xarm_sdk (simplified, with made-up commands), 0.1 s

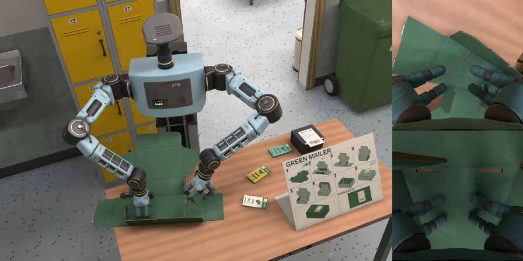R 398 -154 797, 0 0 -100, -100 3 0, 37, tips 19 -26 111, 19 26 111, -19 26 111, -19 -26 111. L 436 81 898, 9 -32 -94, 47 -82 32, 36, tips 18 26 111, 19 -26 110, -19 -26 111, -19 26 111. Base. Camera 1525 138 2223, -76 -2 -65, 4 100 -8
right.set_servo_cartesian([398.4, -153.9, 797.4, -180.0, 0.0, -91.7])
right.set_gripper_position(279)
right.move_thumb(18.6, -26.4, 110.7)
right.move_index(18.6, 26.4, 110.7)
right.move_middle(-18.6, 26.5, 110.7)
right.move_ring(-18.6, -26.4, 110.7)
left.set_servo_cartesian([436.0, 80.9, 897.6, 161.4, 4.4, 28.6])
left.set_gripper_position(273)
left.move_thumb(18.4, 26.3, 110.7)
left.move_index(18.6, -25.8, 110.2)
left.move_middle(-18.6, -26.5, 110.8)
left.move_ring(-18.6, 26.3, 110.8)
base.move(0.0, 0.0, 0.0)

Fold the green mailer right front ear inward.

right.set_servo_cartesian([396.6, -154.9, 785.1, -180.0, 0.0, -91.8])
right.set_gripper_position(345)
right.move_thumb(18.5, -32.2, 113.6)
right.move_index(18.6, 36.0, 115.5)
right.move_middle(-18.6, 36.4, 115.4)
right.move_ring(-18.6, -30.9, 112.8)
left.set_servo_cartesian([496.6, 75.0, 935.3, 156.6, 8.9, 23.0])
left.move_thumb(18.4, 26.3, 111.3)
left.move_index(18.6, -26.3, 110.8)
left.move_middle(-18.6, -27.1, 111.3)
left.move_ring(-18.6, 26.5, 110.9)
